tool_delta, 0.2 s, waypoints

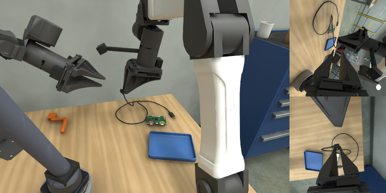R -41 306 536, -17 98 -4, -32 -1 95, 13. L -117 277 529, 90 44 -6, 44 -89 12, 23. Camera 421, 3 52 85, 100 -6 0

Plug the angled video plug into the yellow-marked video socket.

R497501498500500511490 L488502514497495507500
